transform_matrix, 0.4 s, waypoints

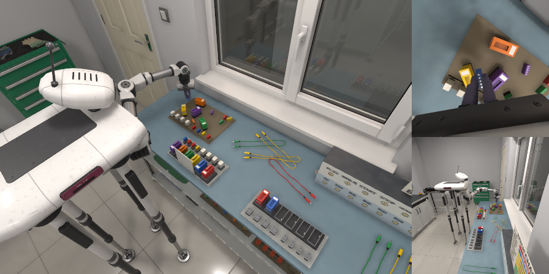R 778 244 134, 1 0 -100, 70 -71 1, 11. Base. Camera 6 -773 1127, 43 51 -75, 67 -73 -10
matrix: 0.711 0.703 0.009 0.778 0.703 -0.711 0.002 0.244 0.008 0.005 -1.000 0.134; gripper: 0.011
base: 0.000 0.000 0.000

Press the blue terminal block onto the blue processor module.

matrix: 0.795 0.606 -0.002 0.731 0.606 -0.795 -0.002 0.107 -0.003 0.000 -1.000 0.142; gripper: 0.000
